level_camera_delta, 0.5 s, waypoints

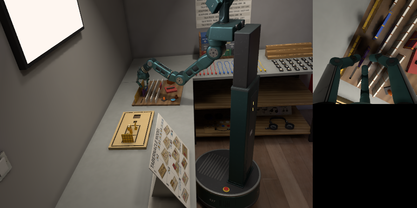R -206 897 1935, -11 97 20, 98 14 -17, 25, tips 0 -21 152, 18 10 152, -18 11 152. Base. Camera 992, -6 48 87, 99 11 0

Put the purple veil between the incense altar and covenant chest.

R499523500500500500499t500500500i499500500m500500500
